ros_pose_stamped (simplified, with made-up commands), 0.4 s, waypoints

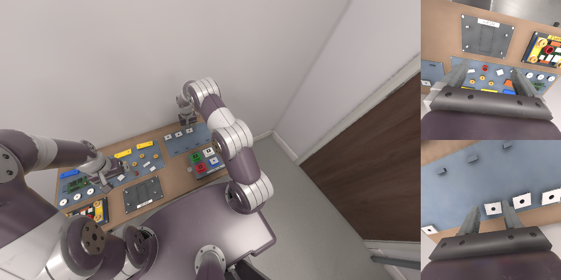R 544 -149 45, -1 0 -100, 12 99 0, 50. L 333 219 164, 0 0 -100, 0 100 0, 94. Base. Camera 7 -30 744, 49 -24 -84, -43 -90 0
right_pose: {position: {x: 0.5444, y: -0.1492, z: 0.0452}, orientation: {x: -0.059, y: -0.998, z: 0.002, w: 0.003}}
right_gripper: {position: 0.0502}
left_pose: {position: {x: 0.3328, y: 0.2191, z: 0.1640}, orientation: {x: 0.000, y: 1.000, z: 0.002, w: 0.001}}
left_gripper: {position: 0.0940}
base: {forward: 0.0000, left: 0.0000, turn_left: 0.000}

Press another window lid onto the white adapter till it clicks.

right_pose: {position: {x: 0.5587, y: -0.1463, z: 0.0363}, orientation: {x: -0.061, y: -0.998, z: 0.002, w: -0.001}}
left_pose: {position: {x: 0.3320, y: 0.2190, z: 0.1642}, orientation: {x: 0.000, y: 1.000, z: 0.001, w: 0.000}}
base: {forward: 0.0003, left: 0.0002, turn_left: -0.001}
